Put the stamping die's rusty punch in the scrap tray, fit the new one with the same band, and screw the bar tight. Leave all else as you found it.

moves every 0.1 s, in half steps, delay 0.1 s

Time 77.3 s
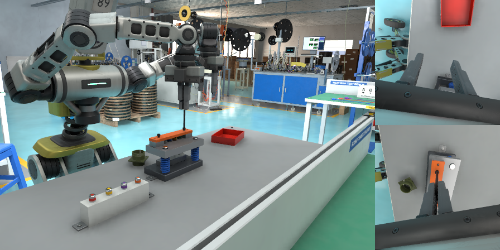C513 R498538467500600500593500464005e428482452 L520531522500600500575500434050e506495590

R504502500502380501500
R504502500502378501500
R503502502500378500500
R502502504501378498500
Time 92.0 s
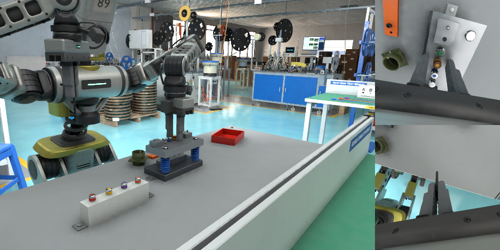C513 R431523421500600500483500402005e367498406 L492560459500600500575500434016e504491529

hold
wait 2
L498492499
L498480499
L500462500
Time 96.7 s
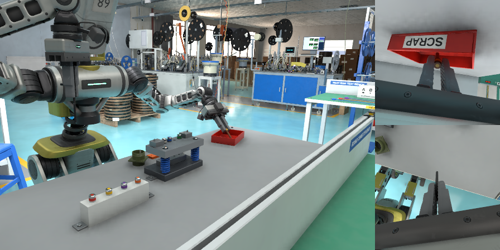C513 R431523421500600500483500402005e367498406 L544575542542565436583500555013e468561620

L502500501500500500519
hold
L500500500
hold
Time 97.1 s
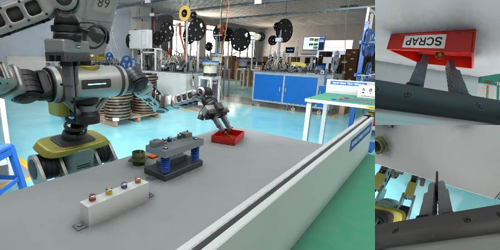C513 R431523421500600500483500402005e367498406 L544575542542565436583500555032e468561620

hold
hold
hold
L497488505
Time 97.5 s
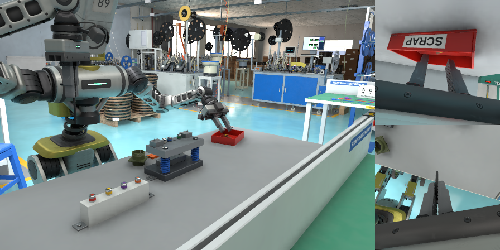C513 R431523421500600500483500402005e367498406 L544575542542565436583500555032e468561620

L492474509
L488452512
L483436509504502500500e512486503
L482428487514510496500e541468501
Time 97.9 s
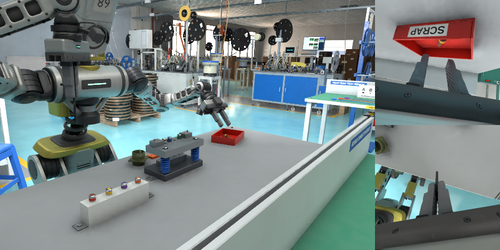C513 R431523421500600500483500402005e367498406 L543567544542565437583500555032e468559621

L484426460520516493500e572438496
L488432435527520493500
L492440419531524495500
L499462407531526495500
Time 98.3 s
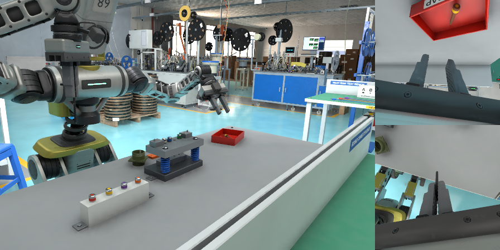C513 R431523421500600500483500402005e367498406 L539552534538573443589488544032e481547620

L507480402531526495500
L510494397531528495500e582364416
L510500392528530496500e572384398
L505504389527532497500e562406383
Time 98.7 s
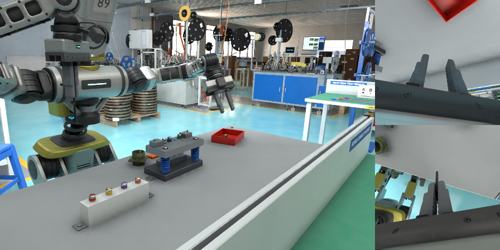C513 R431524421500600500483500402005e367498406 L541548513530584455595477521032e501517608

L501502389527532497500e549420373
L493502389526532499500e537434366
L486502390528532500500
L478502392525532501500
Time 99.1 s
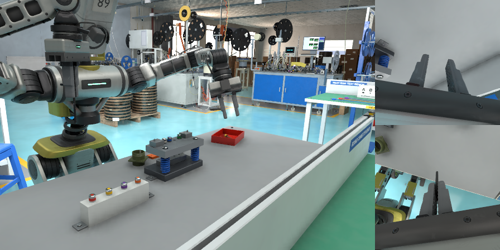C513 R431523421500600500483500402005e367498406 L540549489521592467597475494032e511499582

L472502390524534503500
L465502394523534504500
L460502395523534504500
L455500399522534506500
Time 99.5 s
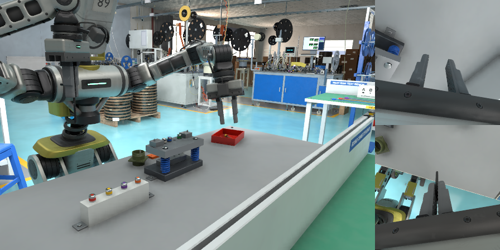C513 R431523421500600500483500402005e366498406 L533550467512597481592482466032e513494552

L452502404521534508500
L455512415520534509500
L462522431518532508500
L476528458512524507500
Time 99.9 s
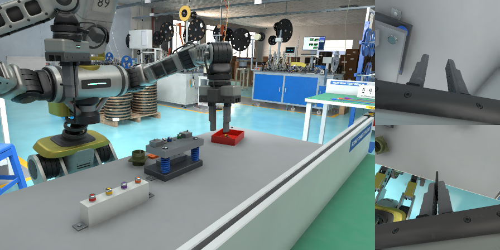C513 R431523421500600500483500402005e366498406 L525551449504600493583493444032e505498523

L490528482507516504500
L499518497
hold
hold
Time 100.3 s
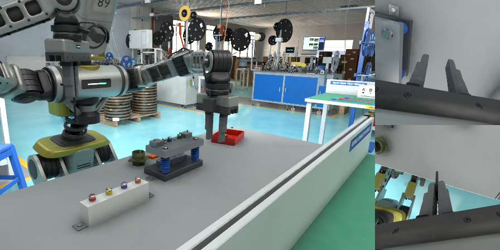C513 R431523421500600500483500402005e366498406 L521556444500600500575500434032e499504512

L500498500500500500500
hold
L500500500
B500500499
B500500492
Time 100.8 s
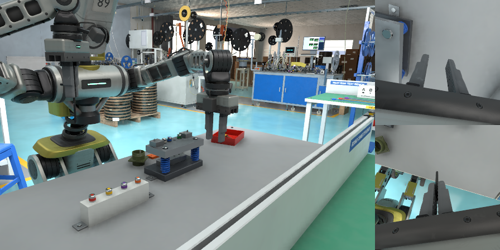C513 R431523421500600500483500402005e366498406 L521556444500600500575500434032e499504512

B500500480
R498500499500502500500 L499500497 B500500466
B500500453
B500500442
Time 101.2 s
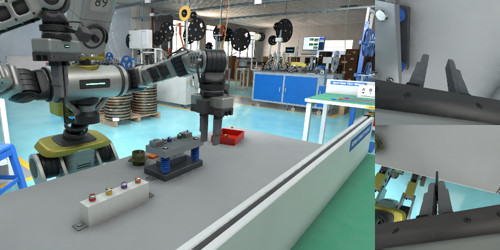C513 R423523419500600500475500403005e360498408 L515556435500600500570500428032e498504507

R497500501 L498500499 B500500433
L497500498 B500500428
B500500425
B500500425
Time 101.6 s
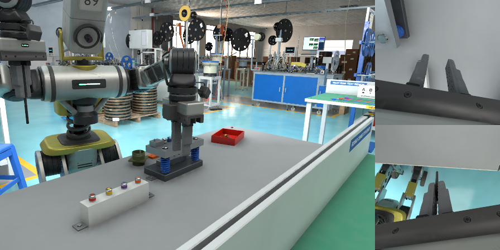C513 R401524417500600500456500410005e338498418 L494556413500600500554500416032e492504488

B500500429
B500500436
B500500445
B500500456
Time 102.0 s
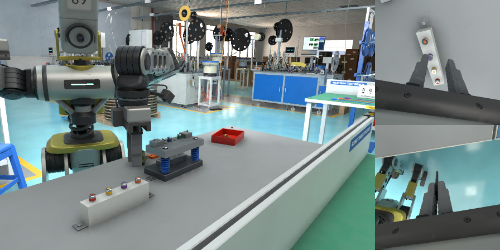C513 R378523418500600500439500421005e317498433 L469556396500600500536500407032e482504469

L502500501 B500500469
R503500499 L504500500500500500500 B500500483
hold
R503500499 L503500502
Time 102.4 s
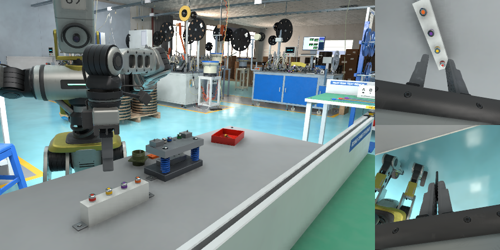C513 R370523420500600500432500426005e308498442 L459556391500600500528500404032e476504461

hold
hold
hold
L500510500
L498522499
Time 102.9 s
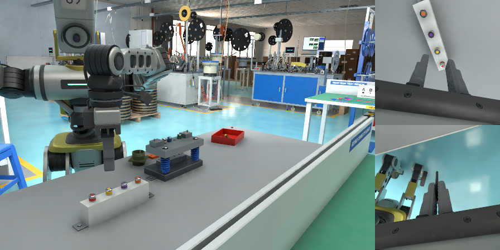C513 R370524420500600500433500426005e308498441 L459556391500600500529500404032e477504461

L498540499
L498552499
L498554499
L498548499
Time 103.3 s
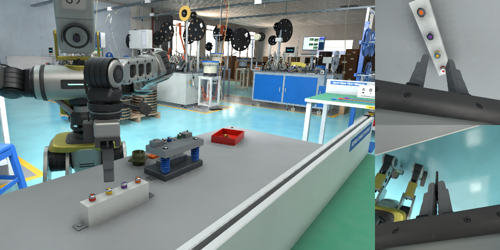C513 R370524420500600500433500426005e308498441 L459563391500600500529500404032e478507461

L498534499
L500520500
hold
hold
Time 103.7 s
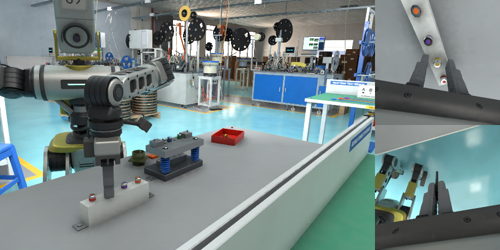C513 R370524420500600500433500426005e308498441 L459571391500600500529500404032e478511460

hold
L500500500500500500468
hold
hold
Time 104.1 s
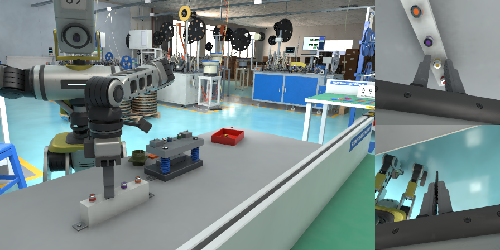C513 R370524420500600500433500426005e308498441 L459571391500600500529500404025e479511460

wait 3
L500492500
L500480500
L498462499
L498450499
